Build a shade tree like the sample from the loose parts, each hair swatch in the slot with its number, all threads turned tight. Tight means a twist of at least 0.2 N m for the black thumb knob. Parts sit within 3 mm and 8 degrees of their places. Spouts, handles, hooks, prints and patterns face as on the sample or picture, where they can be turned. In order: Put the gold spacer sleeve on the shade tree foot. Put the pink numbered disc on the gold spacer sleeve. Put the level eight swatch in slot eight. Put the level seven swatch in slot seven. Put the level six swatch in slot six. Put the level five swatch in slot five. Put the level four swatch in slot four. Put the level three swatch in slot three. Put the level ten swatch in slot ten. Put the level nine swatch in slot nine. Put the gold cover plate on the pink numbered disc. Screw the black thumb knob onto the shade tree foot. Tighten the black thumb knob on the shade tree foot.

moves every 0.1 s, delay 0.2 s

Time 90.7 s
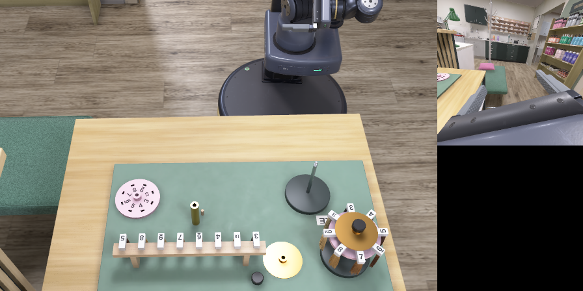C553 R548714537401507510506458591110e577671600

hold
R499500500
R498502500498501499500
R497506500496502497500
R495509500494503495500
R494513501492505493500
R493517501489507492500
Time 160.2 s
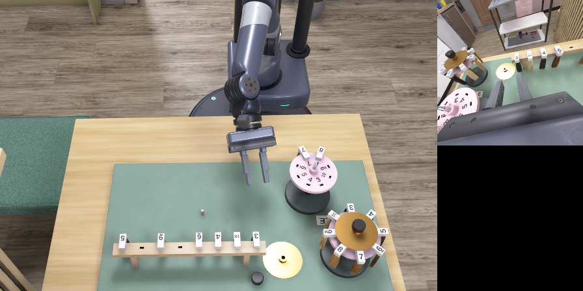C553 R521745405514555417401500483030e530678528

R461503467500506500500
R461503468499506500500
R462504469499506500500
R464505471500506500500
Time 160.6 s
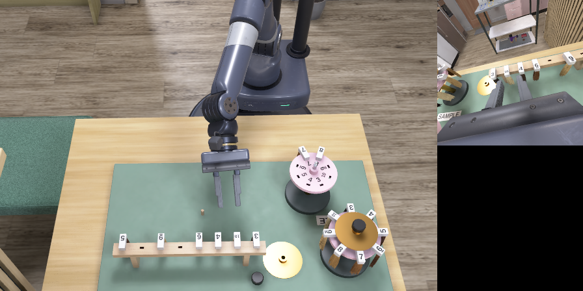C553 R506746392508555417400500490030e525684518

R472507478500504500500
R482508486499503500500
R492506494
R498504499
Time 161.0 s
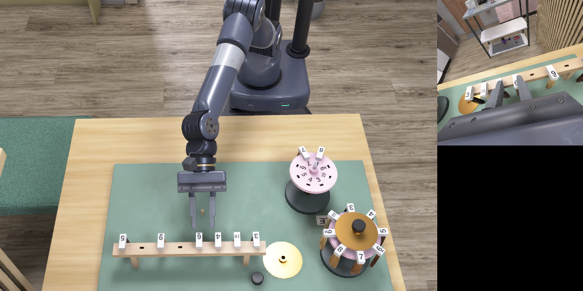C553 R491750380502555416400500498030e518695505

R500502501
R500501501
R500500501
hold
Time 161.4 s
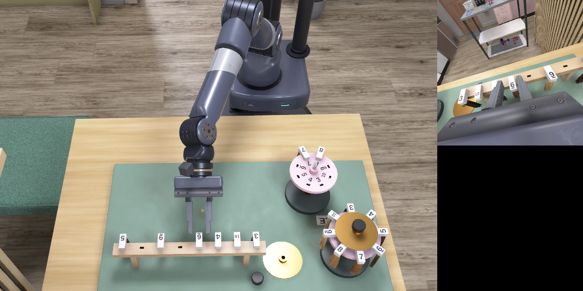C553 R490752379501554416400500499030e517695504

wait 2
R500501499
R500504495500500500495
R500508491
R500509489
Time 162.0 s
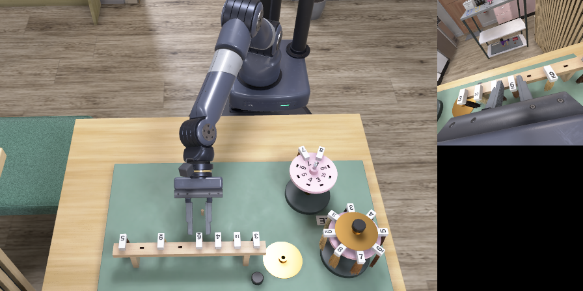C553 R490753378501555416400500499026e517697503

R500508491
R500505495
R500503498
hold
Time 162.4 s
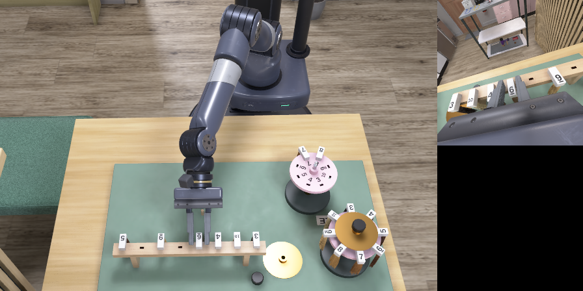C553 R490757374501555416400500498025e516701499

R500499501500500500484
R500499501
hold
hold
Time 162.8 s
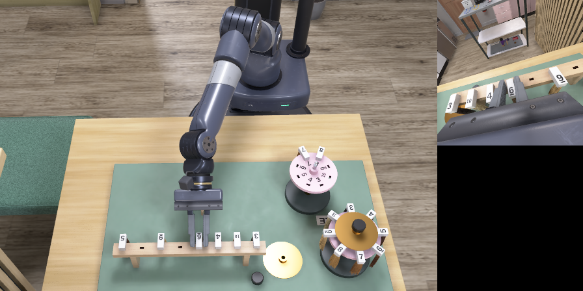C553 R490757374501555416400500499015e516701499

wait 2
R500493501
R500487502
R500482509
R500483517
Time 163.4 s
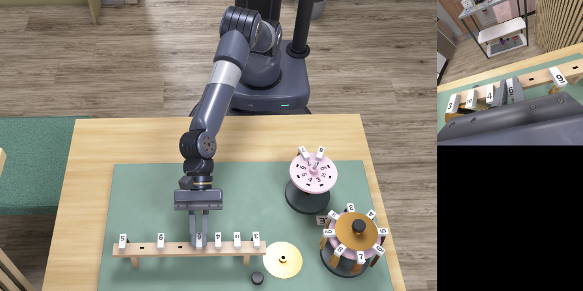C553 R490755374501555416400500499014e516700500

R504486522500498500500
R510492525500494500500
R519494528500489500500
R525494530500485500500
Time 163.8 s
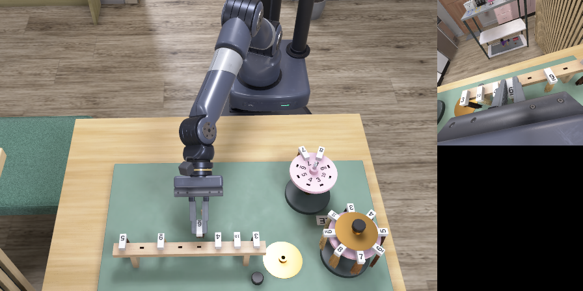C553 R491750380502555416400500497014e518695505

R528494530500483500500
R530494529501482500500
R531495529501481500500
R530495529500481500500
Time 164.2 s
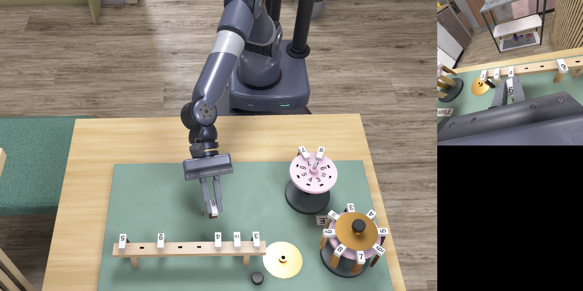C553 R503747394521555419403499474014e520686516

R530494528500481499500
R530495529500481499500
R530496529500482500500
R530495528501482500500
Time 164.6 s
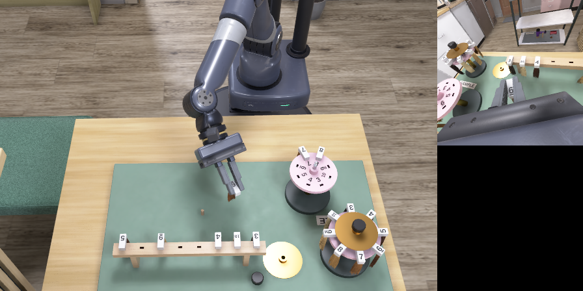C553 R516745406543555428414500448014e521683522

R531495528501482500500
R531495527500482500500
R533496526500481500500
R534497522500482500500
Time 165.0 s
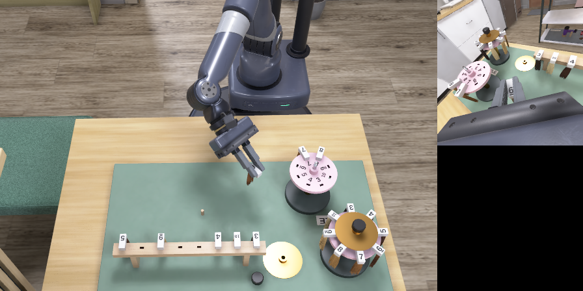C553 R530743418561555442431500427014e524680525

R536498514500484500500
R535499507501487500500
R528503501501491499500
R519505498500495499500
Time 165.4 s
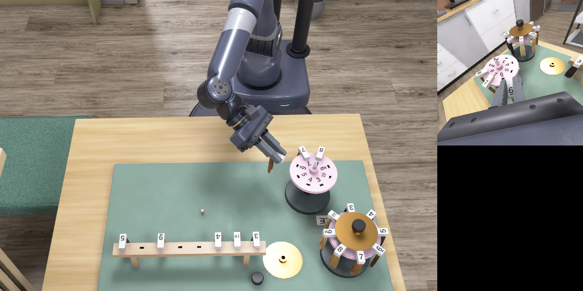C553 R545742426573555460452499412014e527680524

R511506498
R503504500
R499502501
R499501500
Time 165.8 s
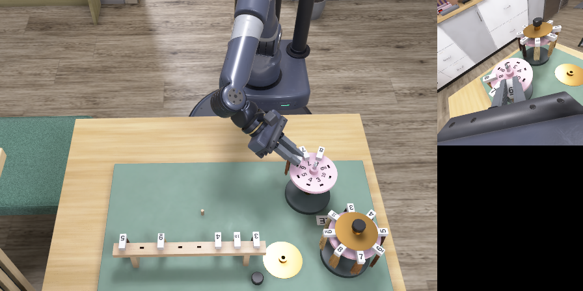C553 R553744425576555465458500409014e528682522

hold
hold
hold
hold
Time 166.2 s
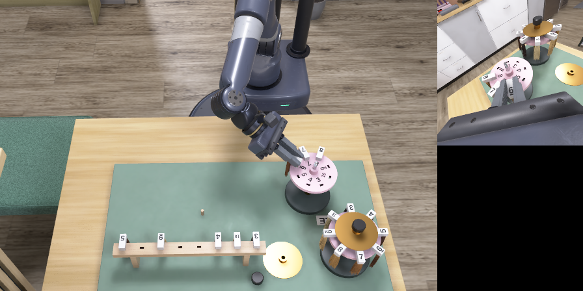C553 R552745425576555465458500409014e528682522

hold
R499500502
R499502502
R499503502
R499504501
R499504501
R499504501
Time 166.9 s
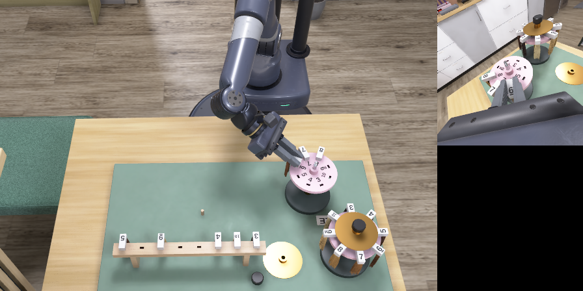C553 R552746426576555465458500409014e527682521

R500504501
R499504501
hold
hold
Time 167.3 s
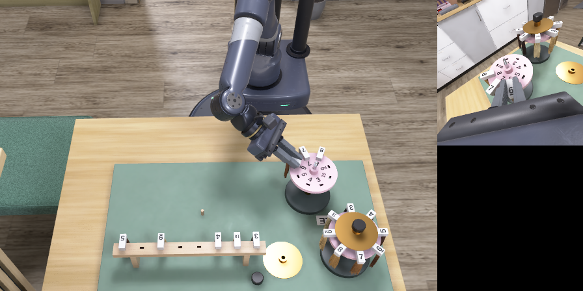C553 R552748426576555465458500409014e527682521

R500500501
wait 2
R500499502500502500500
R500499503500506500500
R502499504500511501500
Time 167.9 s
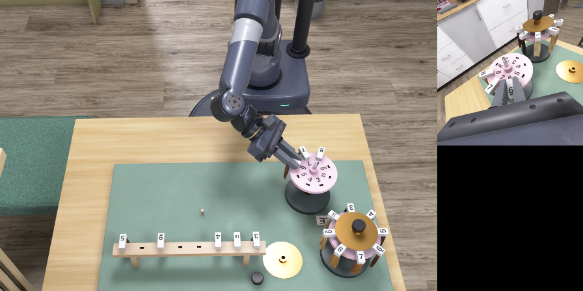C553 R552748426576555465458500409014e527682521

R503499506500515501500
R504499506500517500500
R504499506500518500500
R504499506500518500500
